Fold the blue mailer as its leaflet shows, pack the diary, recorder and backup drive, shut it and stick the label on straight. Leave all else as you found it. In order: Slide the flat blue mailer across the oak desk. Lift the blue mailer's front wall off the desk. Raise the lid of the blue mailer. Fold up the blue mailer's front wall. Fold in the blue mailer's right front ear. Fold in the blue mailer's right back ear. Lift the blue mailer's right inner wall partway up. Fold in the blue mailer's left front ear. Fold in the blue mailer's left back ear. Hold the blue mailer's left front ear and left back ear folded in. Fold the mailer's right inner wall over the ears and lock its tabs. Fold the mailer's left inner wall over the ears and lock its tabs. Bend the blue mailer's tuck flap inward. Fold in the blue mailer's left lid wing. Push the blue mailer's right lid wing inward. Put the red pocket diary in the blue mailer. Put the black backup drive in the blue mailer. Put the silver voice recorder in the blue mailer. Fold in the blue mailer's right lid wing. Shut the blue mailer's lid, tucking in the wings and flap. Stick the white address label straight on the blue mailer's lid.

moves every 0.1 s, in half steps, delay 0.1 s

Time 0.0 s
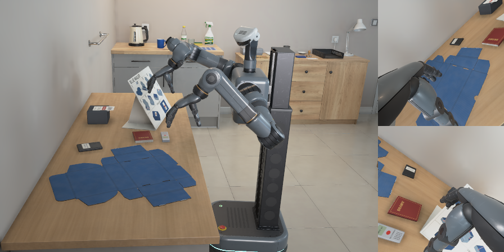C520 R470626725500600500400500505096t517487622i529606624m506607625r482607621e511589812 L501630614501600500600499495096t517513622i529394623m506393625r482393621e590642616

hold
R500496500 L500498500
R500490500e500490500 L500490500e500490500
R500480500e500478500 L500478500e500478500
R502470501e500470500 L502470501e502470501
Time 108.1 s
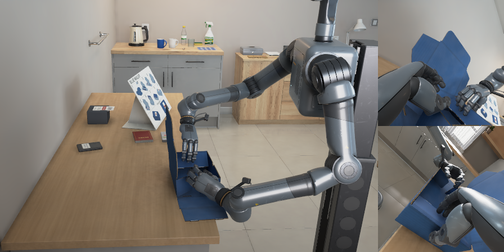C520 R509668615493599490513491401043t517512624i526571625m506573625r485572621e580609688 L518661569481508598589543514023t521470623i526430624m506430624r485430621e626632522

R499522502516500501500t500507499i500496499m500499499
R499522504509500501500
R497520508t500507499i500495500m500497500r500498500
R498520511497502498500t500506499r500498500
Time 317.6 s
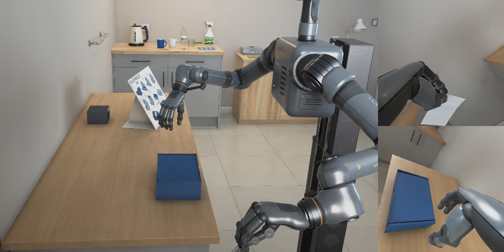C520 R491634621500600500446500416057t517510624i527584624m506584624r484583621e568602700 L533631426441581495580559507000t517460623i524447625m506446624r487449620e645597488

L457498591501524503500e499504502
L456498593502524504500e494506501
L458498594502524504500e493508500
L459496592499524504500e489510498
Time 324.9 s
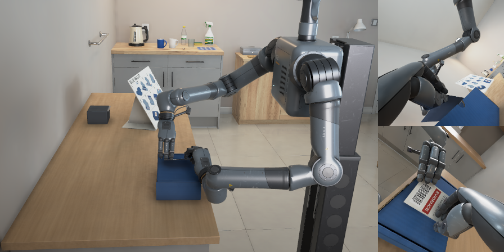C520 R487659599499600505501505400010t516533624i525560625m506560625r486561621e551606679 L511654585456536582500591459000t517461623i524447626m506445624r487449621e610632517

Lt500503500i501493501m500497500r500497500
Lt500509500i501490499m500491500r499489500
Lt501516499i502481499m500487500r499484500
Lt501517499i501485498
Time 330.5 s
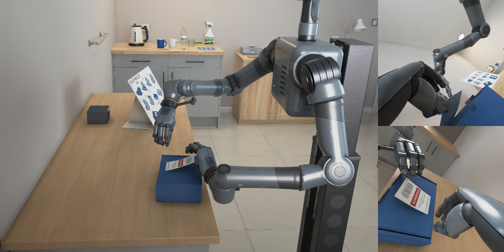C520 R484647603499600497468497405010t517533624i525560624m506560624r486561621e557607687 L512650576449536578503591459031t517477624i526430625m506430624r485430621e617630515

L497500505
hold
hold
hold
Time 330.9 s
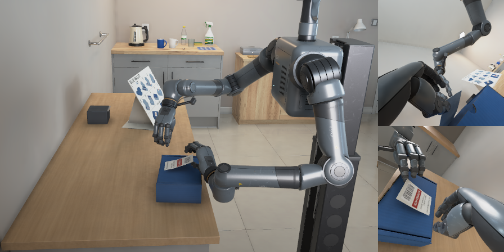C520 R484647603499600497468497405010t517533624i525560624m506560624r486561621e557607687 L511650577448536577504591460031t516477624i526430625m506430624r485430621e617630516

Lt501500500
hold
L503500499
hold
L503500499
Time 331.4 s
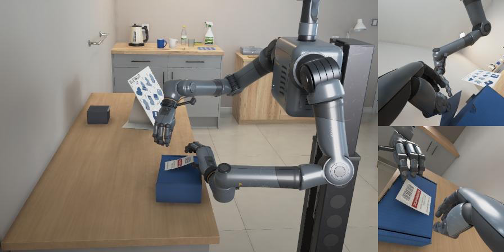C520 R484647603499600497468497405010t517533624i525560624m506560624r486561621e557607687 L511650577448536577504591460031t517477624i526430625m506430624r485430621e618630516

hold
R498500499
R499500497
R504502491498496499500
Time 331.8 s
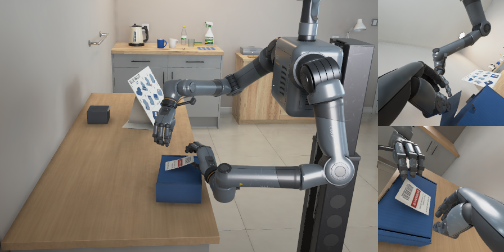C520 R484647603499600497468497405010t517533624i525560624m506560624r486561621e557607687 L512650577448536577504591460031t517477624i526430625m506430624r485430621e618630516

R507506483500492500500
R509512468500486500500
R512518456500480500500
R514522449500476500500
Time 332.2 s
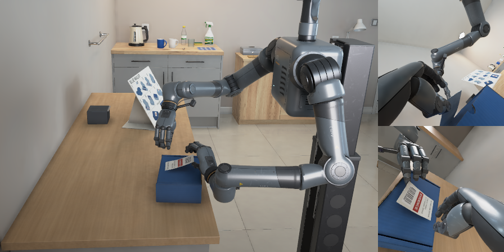C520 R486649598499600497475496403010t517533624i525560624m506560624r486561621e555607684 L512650577448536577504591460031t517477624i526430625m506430624r485430621e618630516

R515522448500476500500 Lt499500500
R515522452500480500500
R512522460500484500500 Lt499500500
R510524473500490500500 Lt500500499
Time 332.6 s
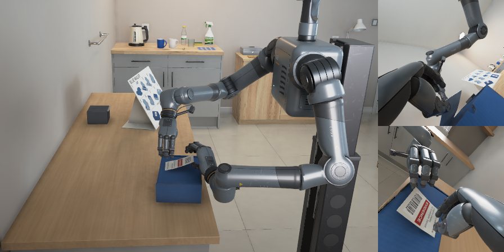C520 R489653588500600497490497401010t517533624i525560624m506560624r486561621e551608677 L511650577448536577504591460031t516477624i526430625m506430624r485430621e618630516

R505522484
R504520491
R502516497 L500502500498500499500
R500512500 L500504500495498497500
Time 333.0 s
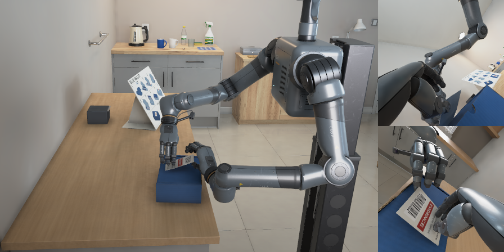C520 R490658584500600497495497400010t517533624i525560624m506560624r486561621e550609673 L512650577448536577504591459031t516477623i526430625m506430624r485430621e618630516

R502508501 L501504503493500496500
R502508501 L501506503492500495500t501500501
R501508503 L502508501490500493500
R499510502 L502506501492500495500
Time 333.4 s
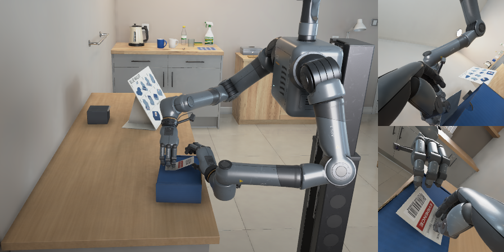C520 R490660584500600497495497400010t517533624i525560624m506560624r486561621e551610673 L512652577449543575507589454031t517478623i526430625m506430624r485430621e618629514

R499512502 L502506501492500495500
R500518500 L499506502492500495500t500499500
R500522500t500500499 L499506502493500496500
R502524501
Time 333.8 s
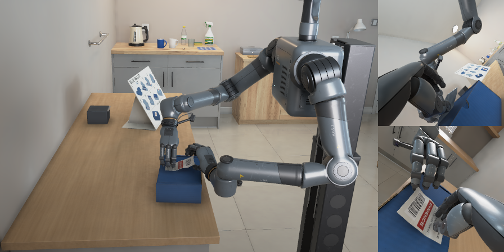C520 R490660584499600497495497400010t517534624i525560624m506560624r486561621e551610673 L512653578450549572510586449031t517478624i526430625m506430624r485430621e618628511

R502526501t499499500
hold
Rt500501500i500499500
Rt500506498i500497499m500498499
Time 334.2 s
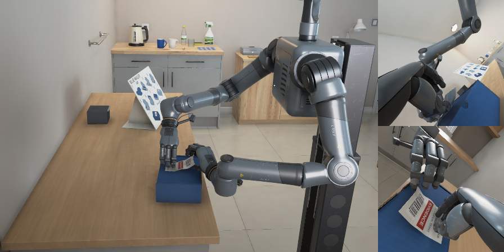C520 R490661584499600497495497400010t517534623i525560624m506560624r486561621e551610673 L512653578451550571511585448031t517477624i526430625m506430624r485430621e618628510

Rt501511497i500494498m500497499
hold
Rt501506499i500497499m500499500
Rt500504499i500499500
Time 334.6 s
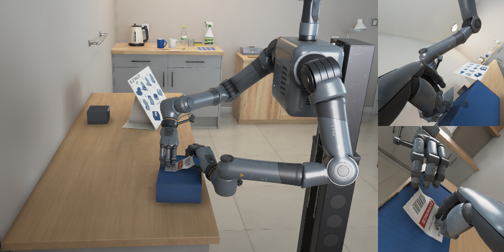C520 R490661585499600497495497400000t518540621i524555623m506558623r486561621e551610673 L512653578451550571511585448031t517477624i526430625m506430624r485430621e618628510

Rt500498501i500502501m500501501r501494500
L495502497
L493504496t500500499
hold
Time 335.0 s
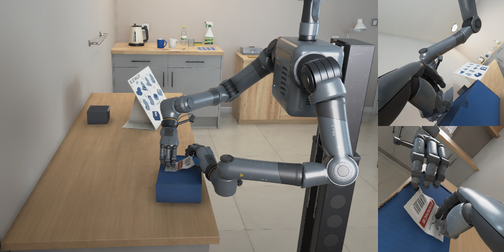C520 R490661585499600497495497400000t518540621i524556623m506557623r487555621e551610673 L512654578451550571511585448030t517477624i526430625m506430624r485430621e618628510

Rt500497502i500502501m500502501 Lt500501500
Rt499496502i500503501
hold
Rt499494502i500503501m500502501
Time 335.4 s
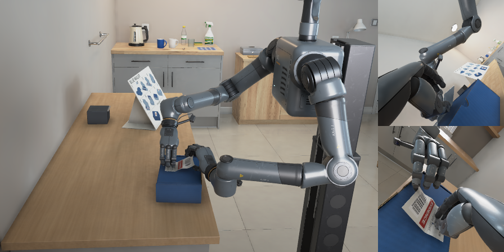C520 R490661584499600497495497400001t518539622i524557624m506558624r487555621e551610673 L512654577451550571511585448031t517478623i526430625m506430624r485430621e618628510

L498502499
L501502498
L502502497e504496491
Rt500494501i500502500 L505502496
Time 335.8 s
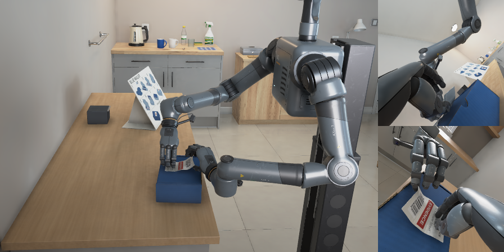C520 R490661584499600497495497400003t517539622i525558624m506558624r487555621e551610673 L512654577451550571511585448031t517478624i526430625m506430624r485430621e618628510

L508500495t500499500
L508500495
Rt500497502i500501501 L507500497t500498500
R501522503t500501501i500499500m500501500 L506502499
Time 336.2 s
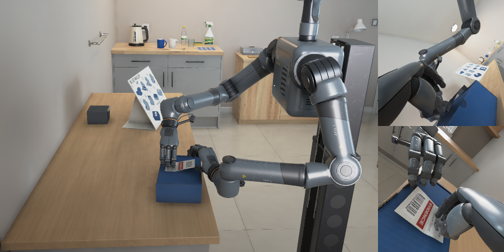C520 R490661584499600497495496400004t517538621i525558624m506558624r487555621e551610673 L514654577451550571511585448031t517477624i526430625m506430624r485430621e620627509

L504502498
L501502498
hold
Rt500498501 L498502499
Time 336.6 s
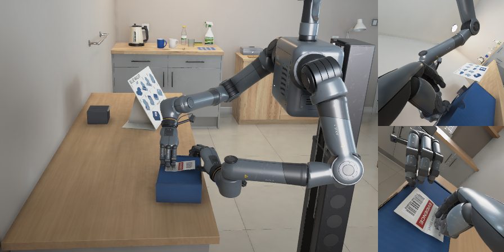C520 R490661584499600497495497400002t518540622i525558624m506559624r487555621e551610673 L516654576451550571511585448030t517476624i526430625m506430624r485430621e621627509

Rt500497501
Rt499496501i500501500
Rt499495501
Rt499496501
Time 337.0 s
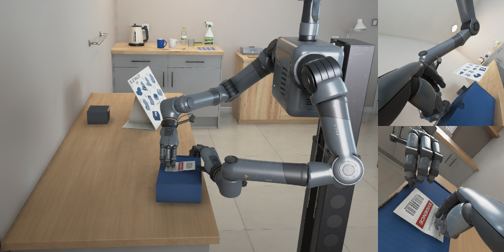C520 R490661584499600497495497400002t518539621i525558624m506559624r487555621e551610673 L516654576451550571511585448030t517476624i526430625m506430624r485430621e622627509

Rt500498501i500499500
Rt500499501
L496502499
L494502501
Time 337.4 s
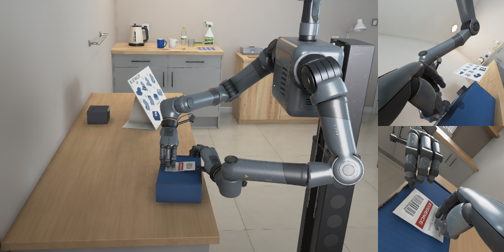C520 R490661584499600497495496400002t518539621i524558624m506559623r487555621e551610673 L516654576451550571511585448030t517476624i526430625m506430624r485430621e622627509

hold
hold
L498502499
Lt500503500i500498500m500498501r500497500
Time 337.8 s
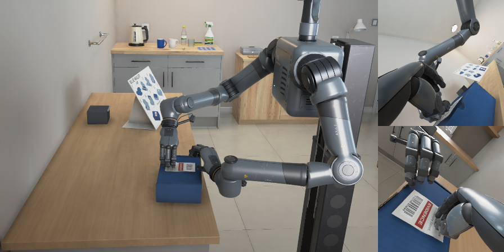C520 R490661584499600497495496400002t518539621i524558624m506559623r487555621e551610673 L516654577451550571511585448030t517476624i526430625m506430624r485430621e621627509

L499494497t500508500i501492500m500492501r499492500
L500484493499500497500t500513500i501487500m500487500r499488500
R502520501 L499472483497498493500t500516500i502484500m500484500r499486500
R502518501 L498462475495494490500t500515500i501486500m500486500r499486500
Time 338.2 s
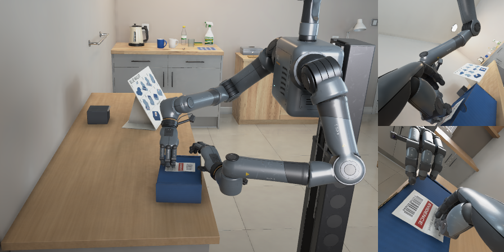C520 R490661584499600496495496400002t518539621i524558624m506559623r487555621e551610673 L516651576451551571512584448049t517486624i527420625m506420625r484420621e622626508

R504510501 L489462466489490483500
R509500501 L480466461485486478500
R523492498t500498501 L475468457483484475500
R536488500t500493502i500503501m500502501r499506500 L475468457483484472500
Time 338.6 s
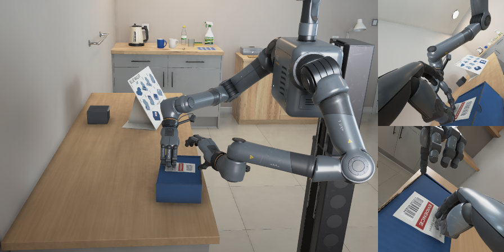C520 R491661584500600497495497400002t517539622i524557624m506559624r487555621e551610673 L514644567454564562528576442073t517498624i528409625m506409625r483409621e624620498

R540496500 L477468459484484473500e461422410
R527504499t500496501m500501501 L484478473489488483500e472446444
Le490480482
hold
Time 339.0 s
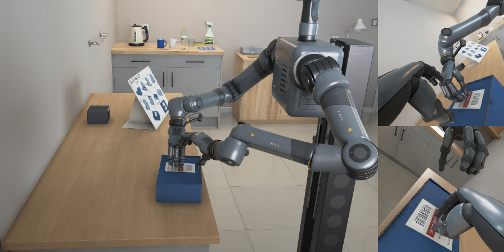C520 R498660584500600497495497400010t517533623i525560625m506560625r486560621e555612677 L510639560460577550545564438073t516498624i528409625m506409625r483409621e617606481

hold
hold
R509508501 L488482478491492485500e494492491
R516518501 L476466456481484471500e487492491
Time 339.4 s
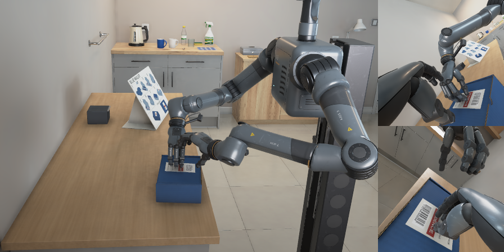C520 R498660584500600497495497400010t517533623i525560625m506560625r486561621e555612677 L510639560460576550545564439073t516498624i528409625m506409625r483409621e617606481

R513518502 L471462450478480469500
R509520501 L470468451481480471500
R507514500 L469472453483480472500
R507506500t504499501 L469474456483482472500
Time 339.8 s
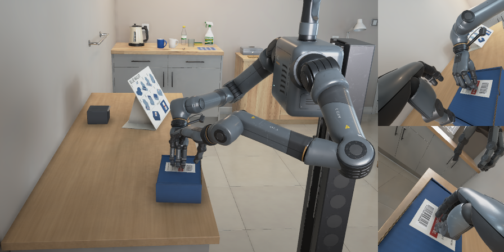C520 R500661584499600497495497400009t514534623i525560625m506560625r486561621e556612677 L504632548474591532568540438073t517498624i528409625m506409625r483409621e612604479

R516496501t505499501 L474478464485486476500
R529488500 L481482471488490482500
R536492500 L489486483492494490500
R538504501t499500500 L497492493496496495500
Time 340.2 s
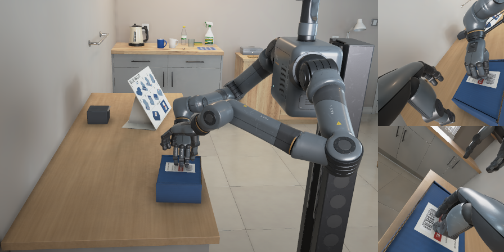C520 R504659584500600497495497400010t519533624i525560625m506560625r486561621e557613679 L499628540487597520579522442073t517498624i528409625m506409625r483409621e603601476

R528514501
R513520499 L500502500
R503516499t499500500
R502518501
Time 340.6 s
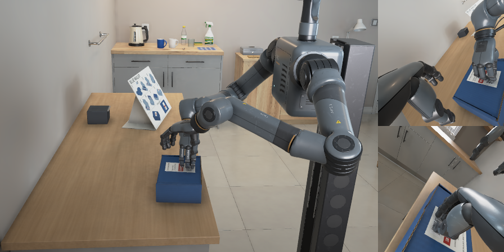C520 R509661584499600496495496400011t517533624i525560625m506560625r486561621e561614681 L499627540488597519580521443073t517498624i528409625m506409625r483409621e601600475

R500512500
R500504500
R500494500
R500486500
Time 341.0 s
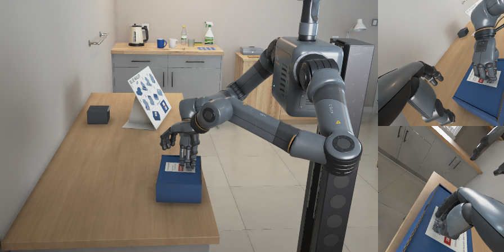C520 R509661584500600497495497400010t516533623i525560625m506560625r486561621e561614681 L499627540488597519580521443073t517498624i528409625m506409625r483409621e601600475

R500484500
hold
hold
hold
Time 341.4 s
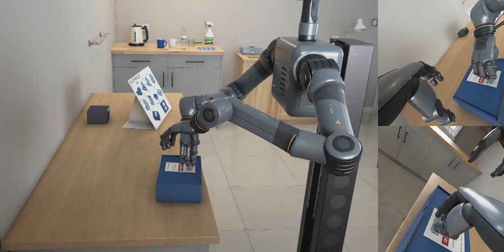C520 R509659584500600497495497400010t517533624i525560625m506560625r486561621e560614681 L499627540488597519580521443073t517498624i528409625m506409625r483409621e601600475

hold
hold
L503498502
hold
